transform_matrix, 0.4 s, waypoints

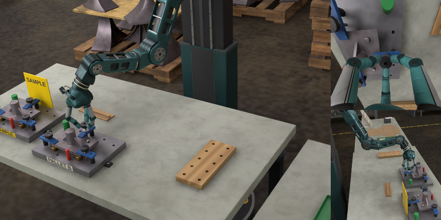R 521 -172 97, -1 0 -100, -83 56 1, 26, tips 0 -22 151, 18 10 151, -18 11 151. Base. Camera 1590 1019 1080, -68 -51 -52, -56 82 -8
matrix: -0.556 -0.831 -0.010 0.521 -0.831 0.556 -0.001 -0.172 0.006 0.008 -1.000 0.097; gripper: 0.026; thumb: 0.000 -0.022 0.151; index: 0.018 0.010 0.151; middle: -0.018 0.011 0.151
base: 0.000 0.000 0.000

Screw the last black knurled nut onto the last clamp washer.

matrix: -0.560 -0.829 -0.009 0.521 -0.829 0.560 0.002 -0.172 0.003 0.009 -1.000 0.088; gripper: 0.011; thumb: 0.000 -0.012 0.147; index: 0.004 0.004 0.144; middle: -0.004 0.004 0.144
